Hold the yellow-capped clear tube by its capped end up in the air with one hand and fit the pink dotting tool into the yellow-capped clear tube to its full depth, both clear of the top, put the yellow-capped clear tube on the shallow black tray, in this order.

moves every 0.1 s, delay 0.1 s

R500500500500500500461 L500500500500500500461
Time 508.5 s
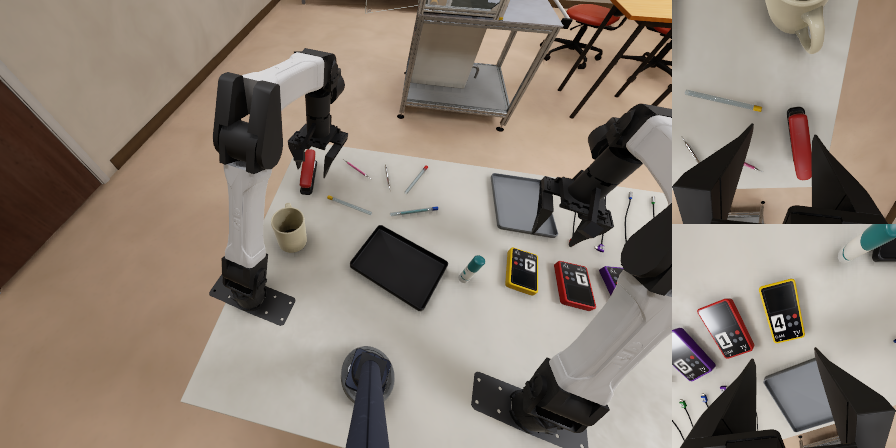C554 R618629333498600499408498538075 L482631387501600499407501537075

R499502507501497498500 L500501506501502499500
R496504519503493496500 L500502515503505497500
R490507532506487494500 L498502523505510496500
R480509546509481491500 L496501532506515495500
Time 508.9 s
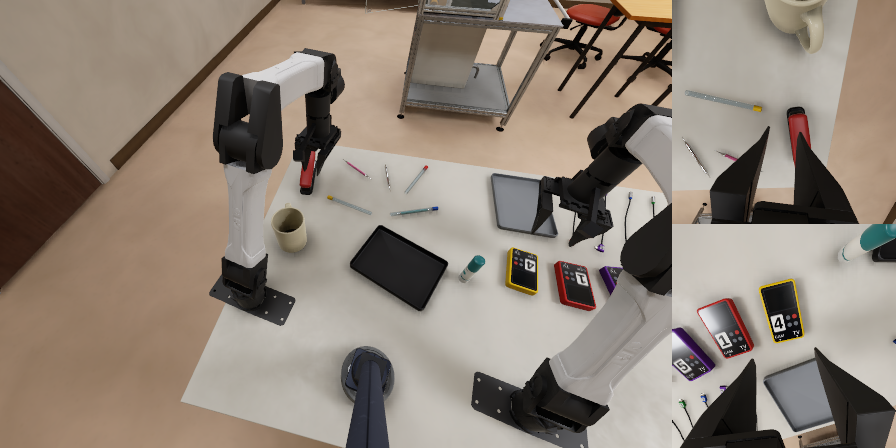C554 R616629335499600500407499536066 L481631388501600499408502538036

R471511555511477490500 L493501538508519494500
R465512558513475490500 L492502539508522494500
R461512559513474490500 L491503538508525495500
R459511558514475491500 L492504536508526495500
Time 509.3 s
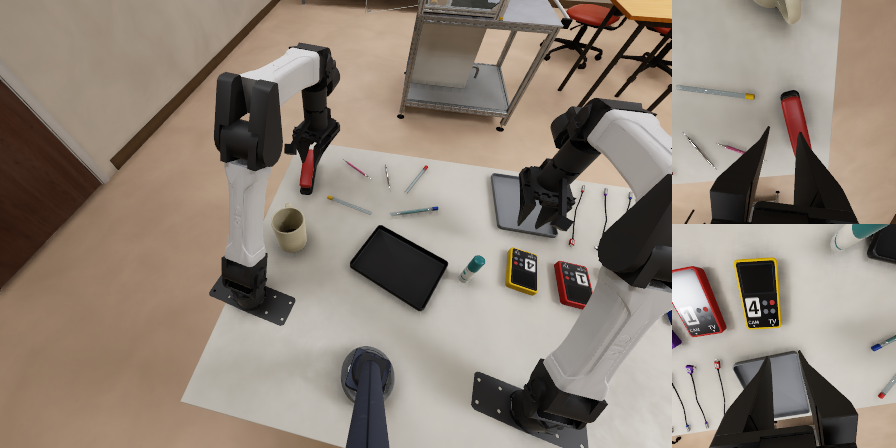C554 R605632347504599509401503515036 L479631397506600505414502551036

R457510558515475491500 L494504536508528496500
R454510557515475492500 L496504536508529496500
R451509556516474492500 L498503535508529497500
R447508556516474493500 L501502535509530497500
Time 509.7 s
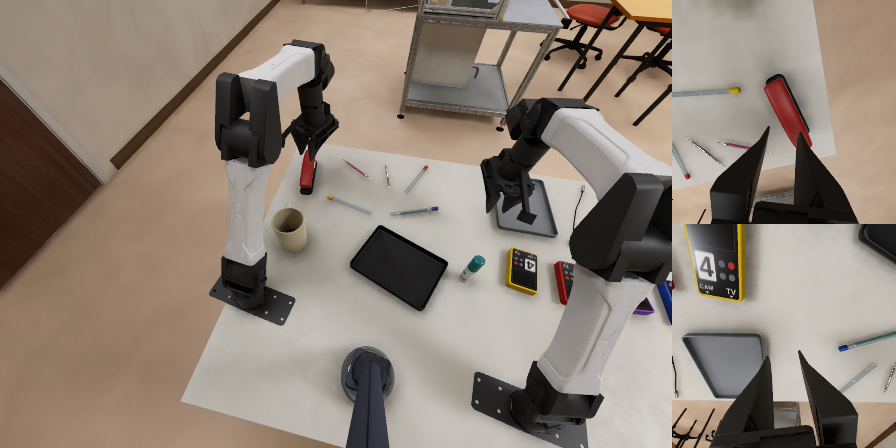C554 R591634360506597522401508493036 L477631404510599510428500569036

R443507554517474494500 L504501532509531497500
R438506552517474494500 L509501530509532497500
R435506548517475495500 L512501529508533498500
R432506545516475496500 L515501528508533498500
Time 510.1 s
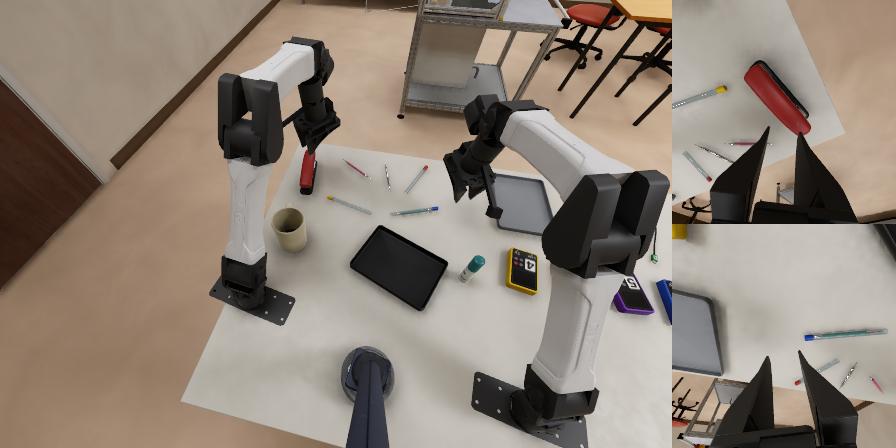C554 R574635372503593535405514472036 L478630411514598514447496585036

R429506542516475497500 L517502526508534498500
R425506539516474499500 L519503523507533498500
R425505534515474500500 L521503518506534498500
R425505530515474501500 L523503512504534499500
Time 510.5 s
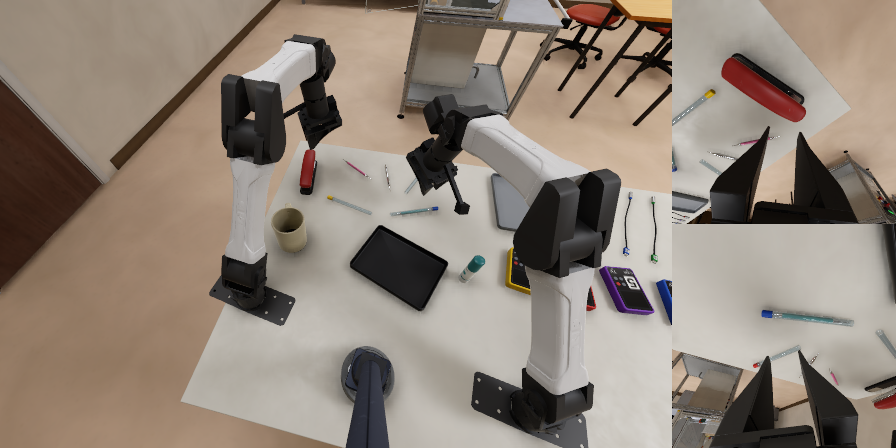C554 R553637380494588546414519453036 L480629416518597515470490595036

R426504527515475501500 L525503508503534499500
R426503525515475501500 L527503506503534499500
R425503523515475502500 L529504505503534499500
R424501521515475502500 L532504504503534499500
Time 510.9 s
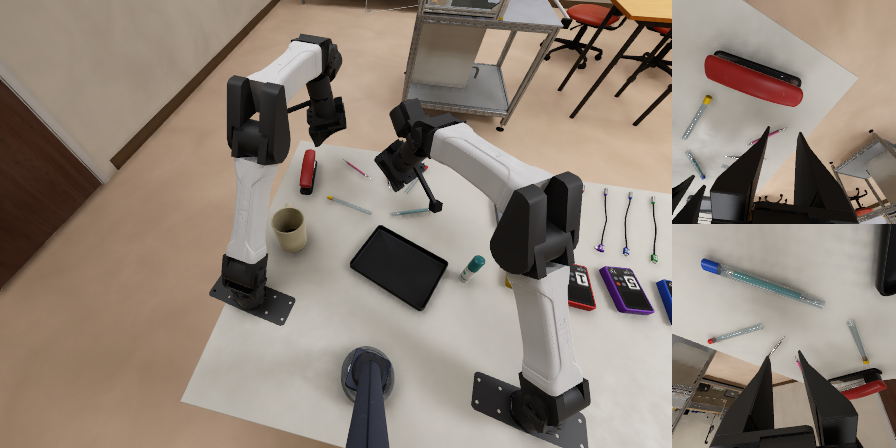C554 R534637384484583554426525438036 L486629418523596514497486599036

R424501519515476502500 L534504503503534498500
R424501516515476502500 L537503501503533498500
R426501512514476502500 L538502499503533498500
R427502507514476502500 L539501496503533498500
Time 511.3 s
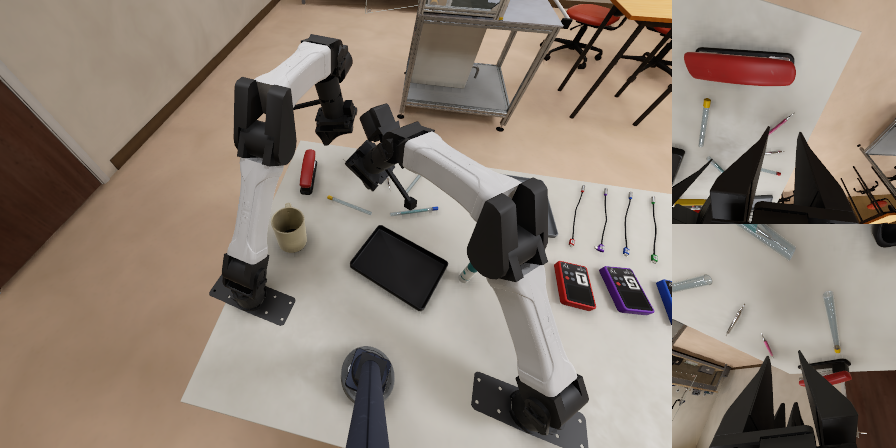C554 R514637387471575559439533428036 L494629419527596512523482596036

R433505504512477502500 L538502494502531498500
R439510501511479502500 L535503493502529498500
R450515501509483501500 L530505493501525498500
R461520502506486500500 L523506494500520499500
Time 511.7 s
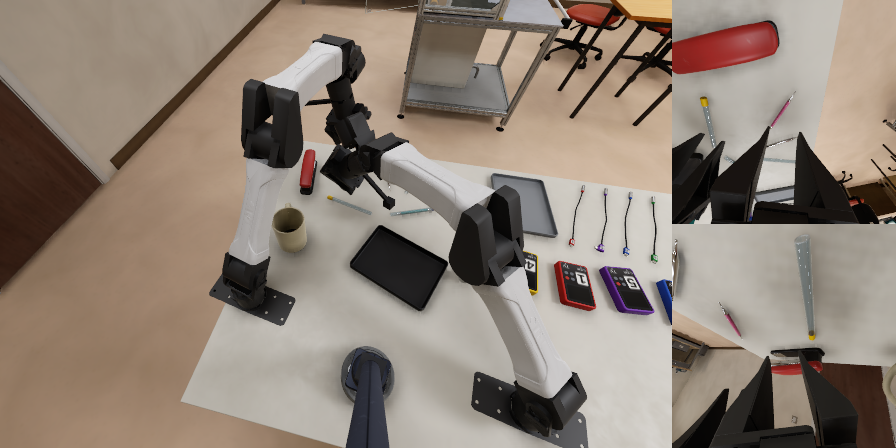C554 R498638386460570559452539421036 L503627417531595508545478587036

R473520503 L517507496
L512506497499510499500
hold
hold
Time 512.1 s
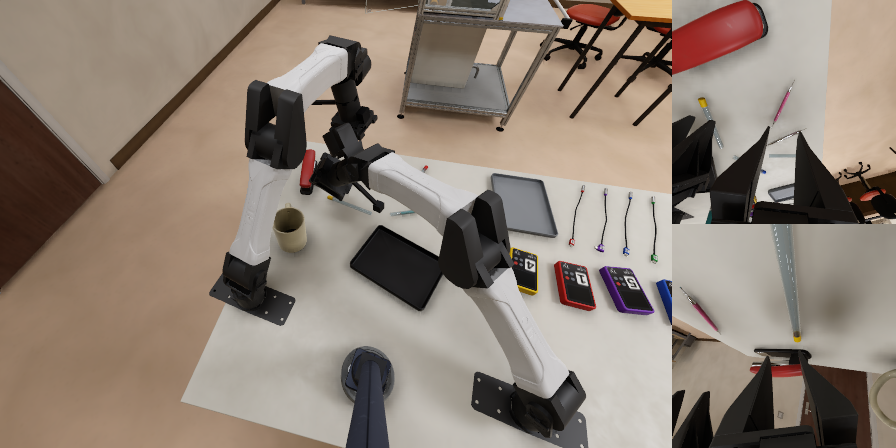C554 R493642386457570558457540419036 L506628417532595506553477582036

R491503505
R488508504501498504500
R485514502499500505500
R483520501498500506500
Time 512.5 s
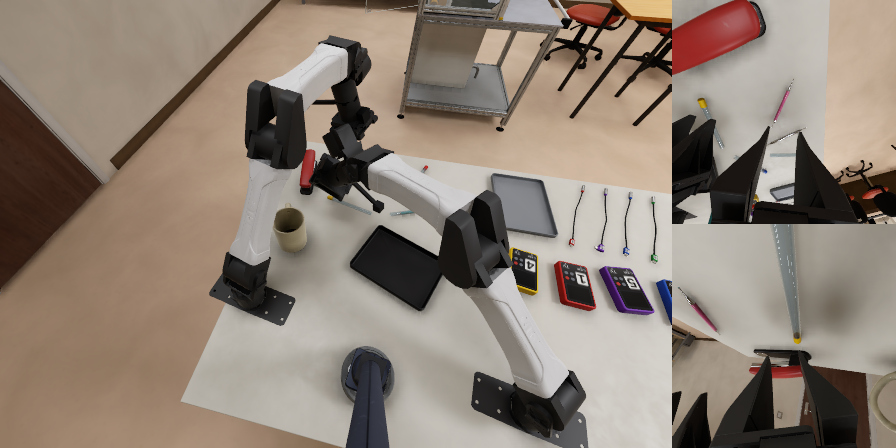C554 R493642386456569558457541419036 L506628417532595506554477581036

R483527500496501506500
R484530499
R486528498496500503500
R488526498497500502500
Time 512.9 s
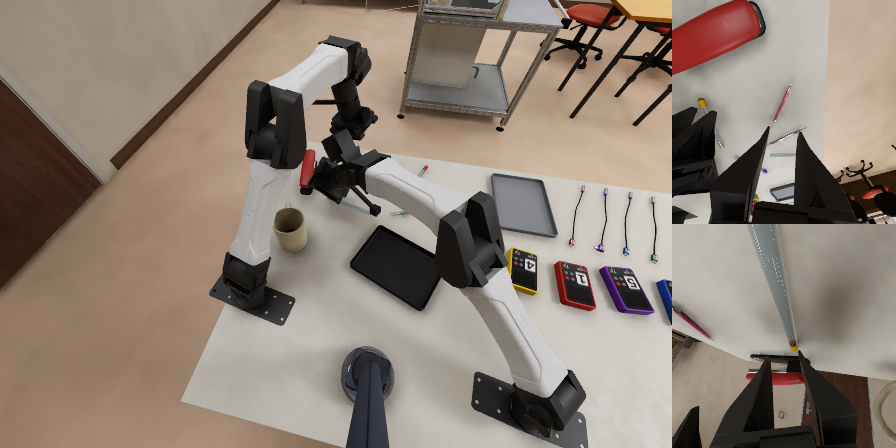C554 R491648386456569557455538419036 L506628417532595506554477581036

R489523498497499502484
R490521499
hold
hold
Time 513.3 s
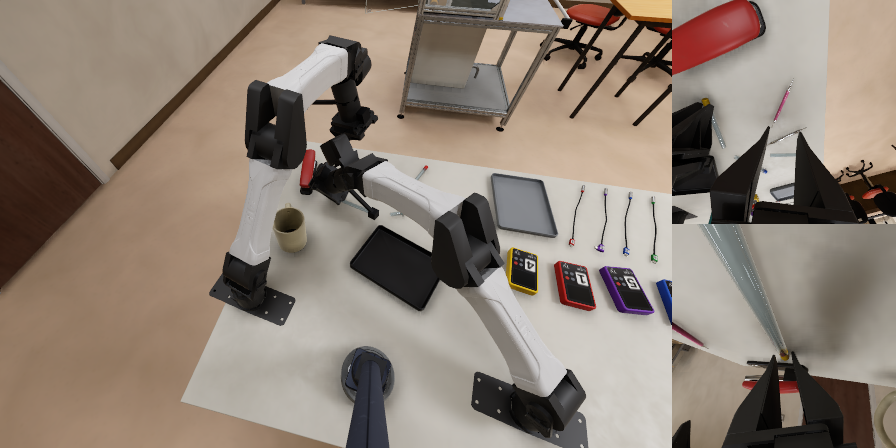C554 R490649386455570556455537419020 L506628417532595506554477581036

R492518498498499501492
hold
R493517498497500501488
hold
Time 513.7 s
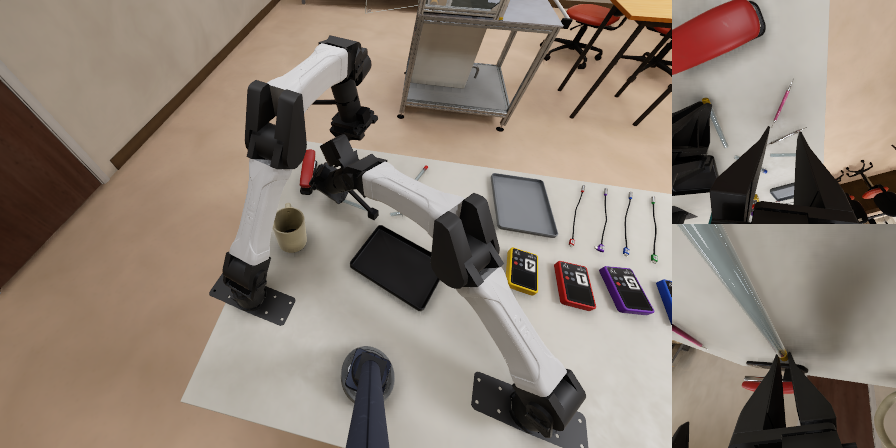C554 R490650386455569556455537419010 L506628417532595506554477581036

hold
R494517497
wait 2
R499493497501499500500 L505500501500503499500
R505469498504499500500 L505497503502503498500
R515446497508498498500 L505505503500503498500
R526426495512497495500 L506515501498504499500
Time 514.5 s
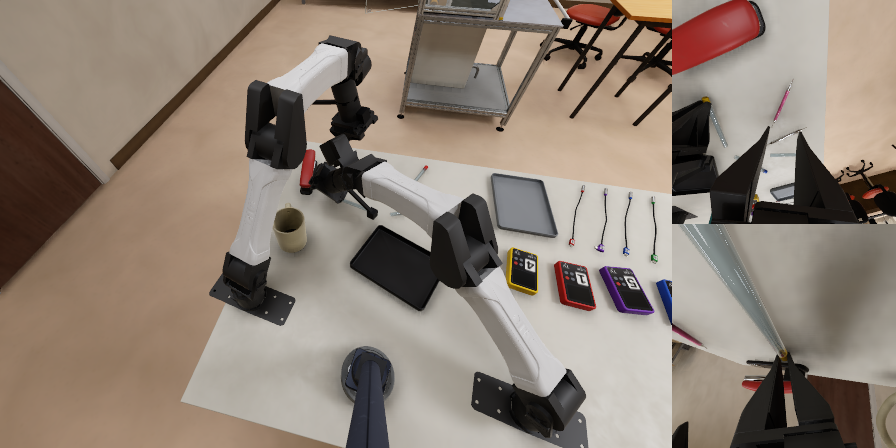C554 R490649387455569557455537419010 L506628417532595506554477581036

R538410492516495490500 L510521501497506499500
R546403489520493486500 L514525500497508498500
R555411484520492481500 L516531500497509499500
R563427479518492476500 L518533501497511498500
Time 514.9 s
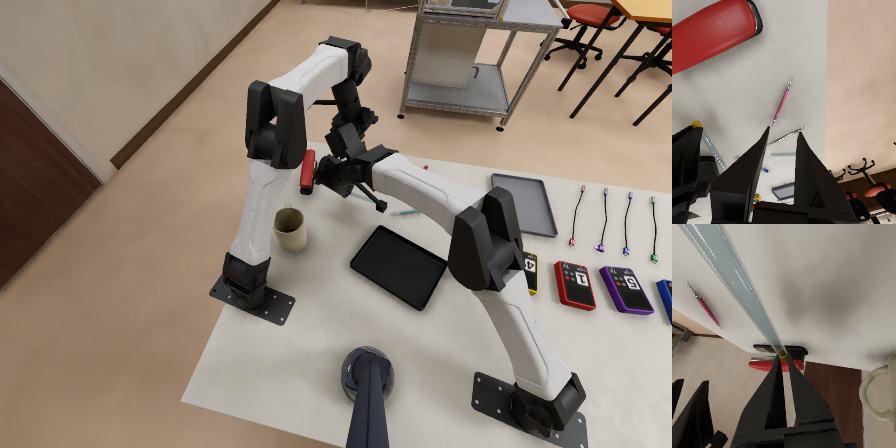C554 R498631383457566561462548421010 L507629417533594505556477579036

R567445475516492472500 L522532504499512498500
R568457473513492470500 L526530508500513497500
R565466471511492471500 L525531508500513497500
R559469473510493473500 L524531508500513497500
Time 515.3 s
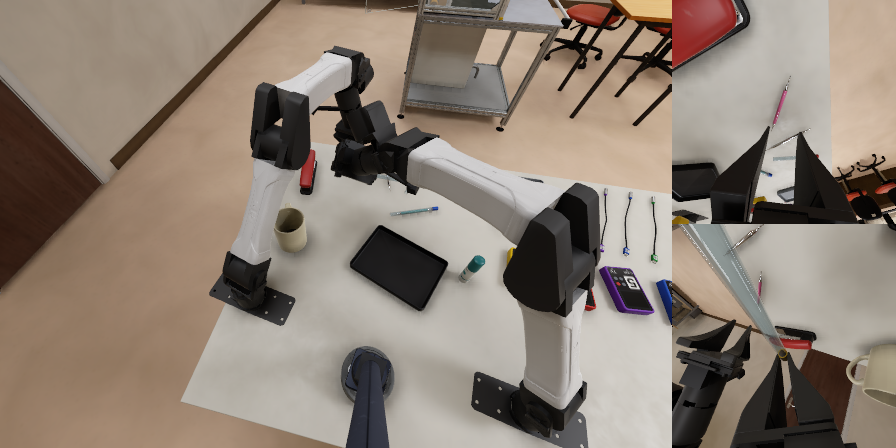C554 R513615376465565567478564426010 L511636418533594501562477575036

R551473477509494478500 L521525508500511497500
R542479483507495482500 L518520506501510497500
R531486489505496486500
R522492494503498490500 L513509504
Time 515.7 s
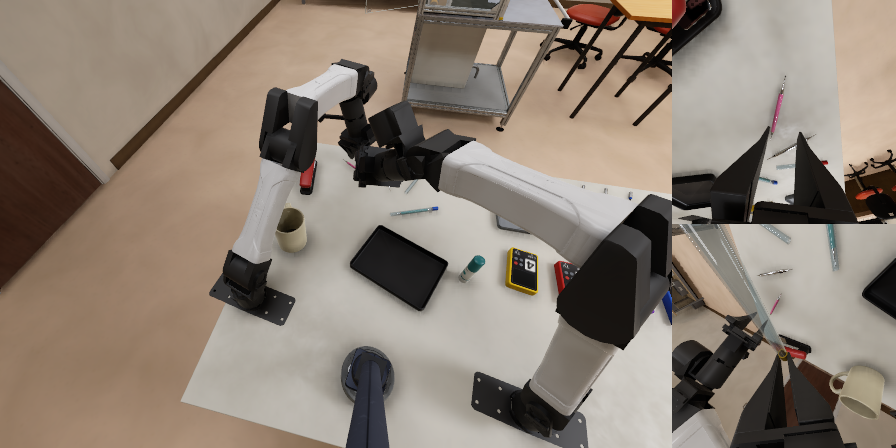C554 R525609369472566570494572431010 L514643419534594497567478571036

R515495496
hold
L508509501499503498500
L504518497496500500500
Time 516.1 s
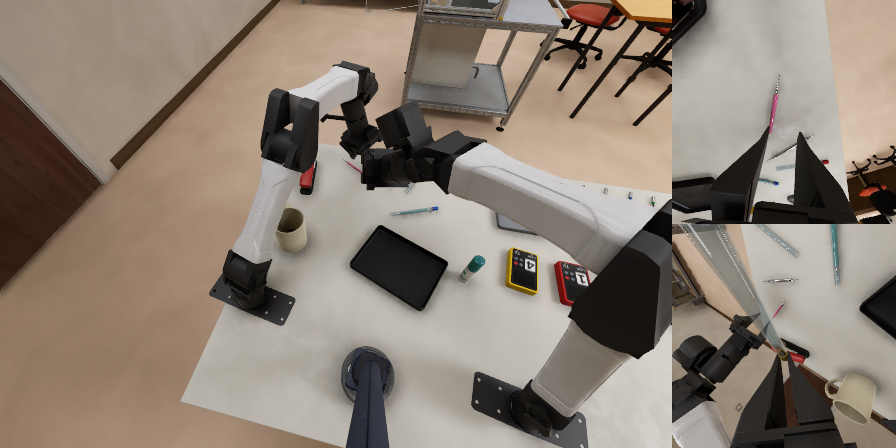C554 R527608369474566571499573431010 L515643419534594497569477569036

L499529492492498501500
L497537490490497503500
L496543489489497503500
L496545488489497504500
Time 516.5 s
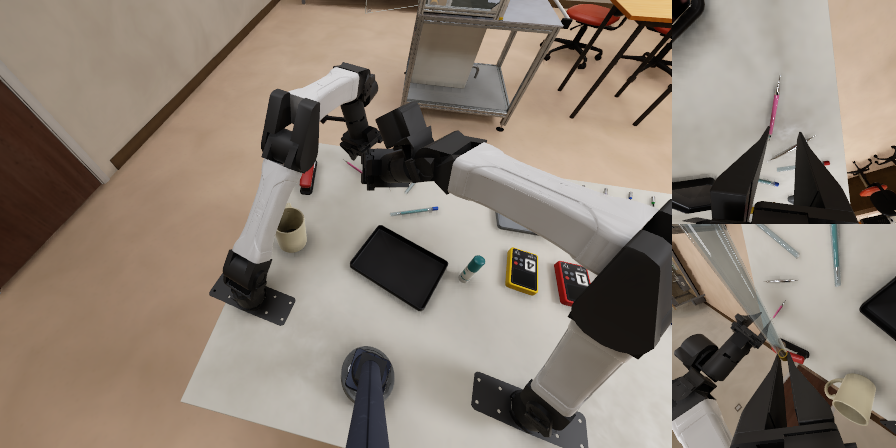C554 R527608369474566571499573432010 L515646419534594495568479570036

L497543488490498504500
L498539490491498503500
L499535491492498502500
L500529493
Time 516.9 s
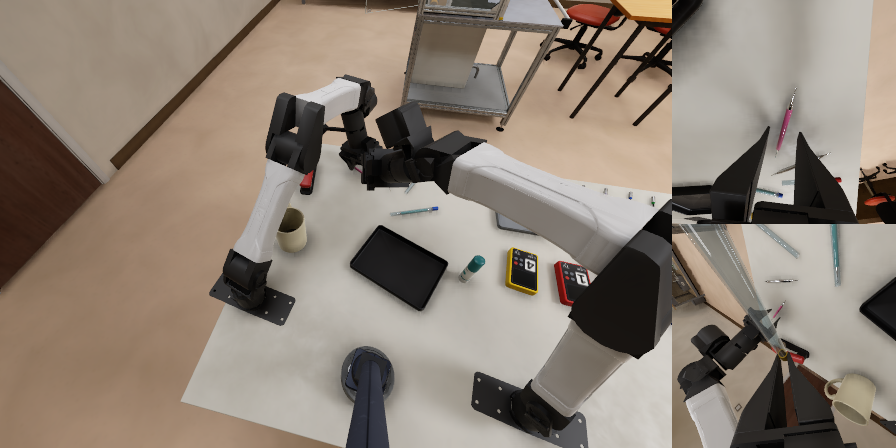C554 R527608369474566571499573432010 L513654417530595489568486572036

L500527493494499501464
hold
hold
hold
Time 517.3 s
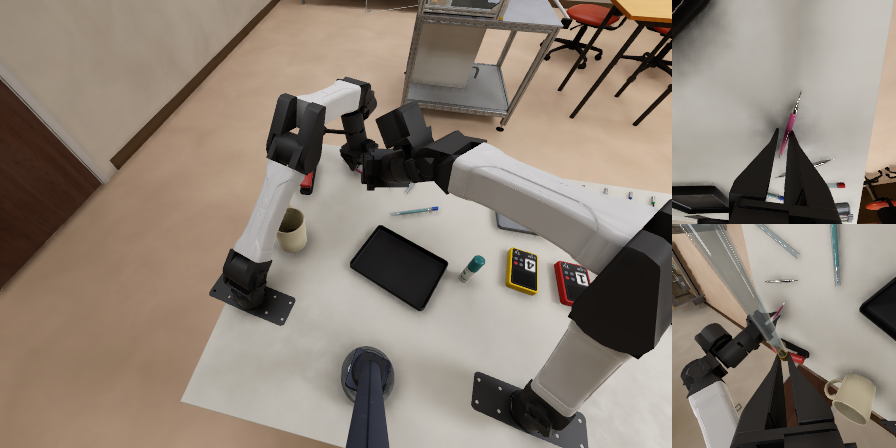C554 R527608369474566571499573432010 L512655415529595487568489573006

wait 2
R507496495501500497500 L505500498500499497500
R506496493501499496500 L507476497504498494500
R504496490501498495500 L513452494506495491500
R502496487501497494500 L520431490507492486500
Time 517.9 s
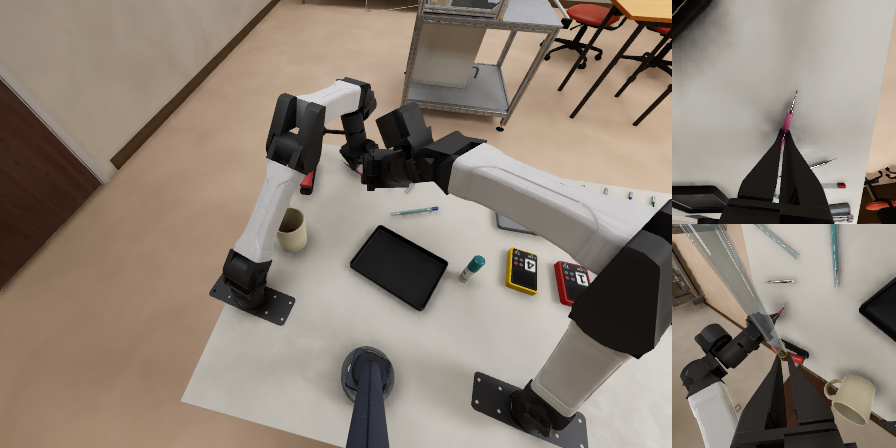C554 R527609369475567570500573431010 L513654415530595488567488573005

R499494483501496492500 L529415482506489483500
R496494478501494491500 L538409472503487479500
R494494473501493490500 L542416458498486478500
R494495471501493489500 L542429447491485479500
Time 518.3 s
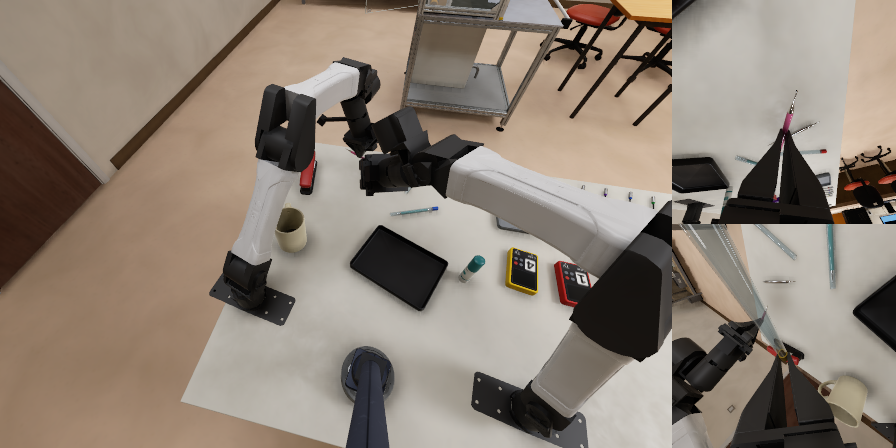C554 R524609365475568569506573431010 L520632410544590497558474577005

R497496472501493488500 L539441442486485480500
R498496473501493488500 L535446441483485481500
R499496474501493487500 L531446440482486481500
R500496474501494487500 L527443439482487481500
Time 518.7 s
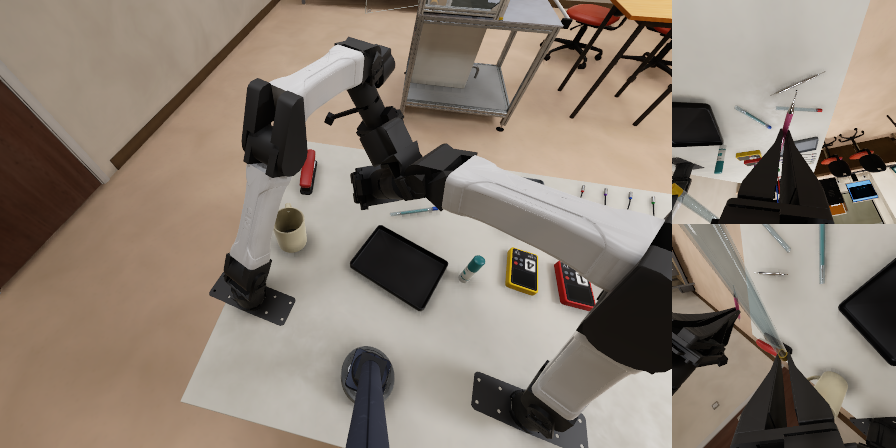C554 R521610359475570567517571432010 L529618396557582493546476586005

R500496474501494487500 L524441437481489481500
R500496475502493487500 L521441436481490481500
R501496476502493488500 L517443437480492482500
R503496478502494488500 L513448438480493484500
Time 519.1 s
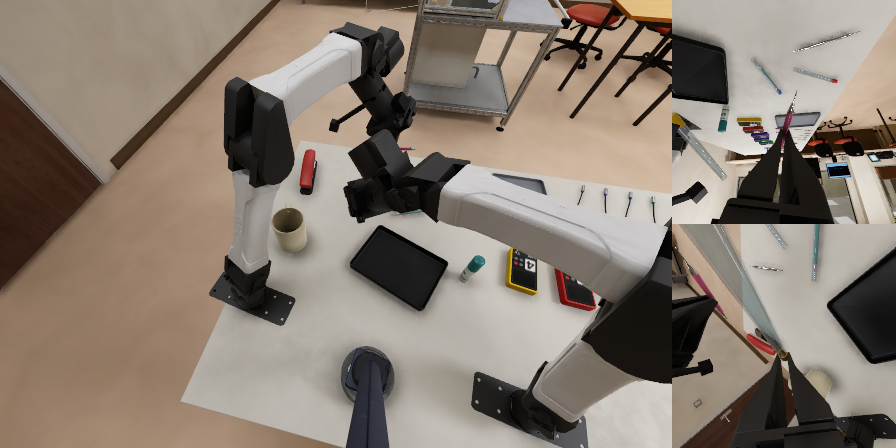C554 R518610353477572566527570434010 L534604380569571487535483592005

R504494481502495490500 L510454444481495486500
R505494483502496491500 L507460450483497489500
R506494485502496492500 L506467458485498491500
R507495488502497493500 L504474466488499492500
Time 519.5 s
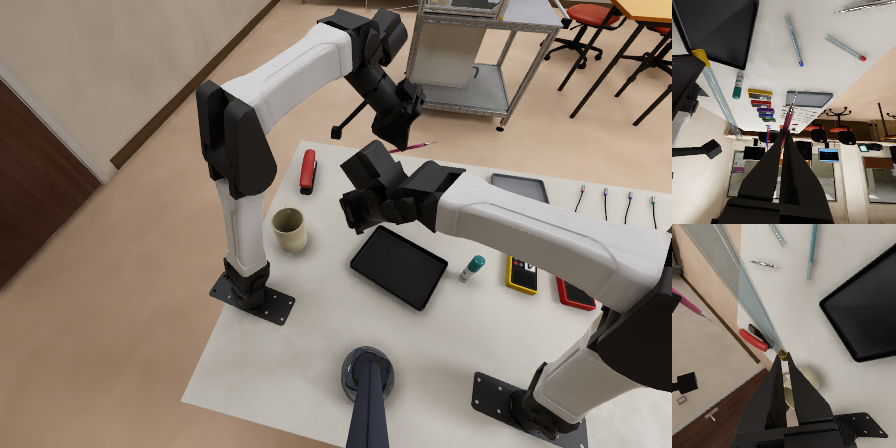C554 R516610349478573565534568435010 L536594368576563482530491595005

R508495490 L503482475
hold
L502490488
hold
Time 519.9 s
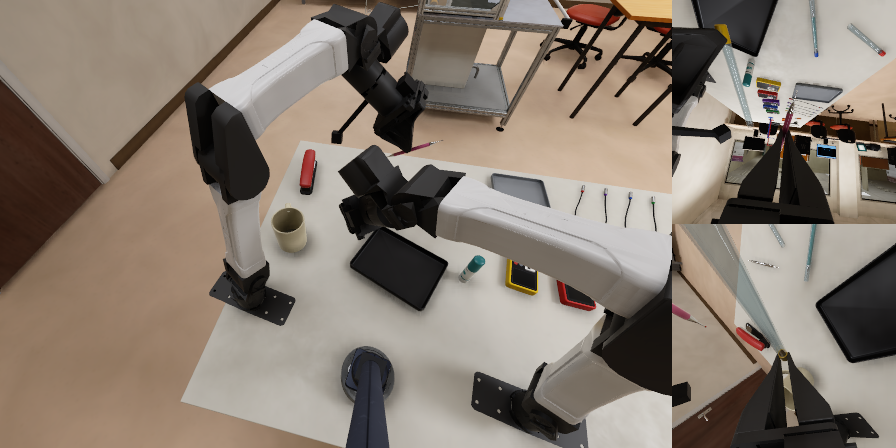C554 R517611347479573565537567436010 L536590363578559478529498596005

R507494495502499496500 L502491492498500497500
R505495491502497495500 L503490489499498497500
R503496485502495492500 L505487484499496496500
R501497476502492489500 L509480473496493493500
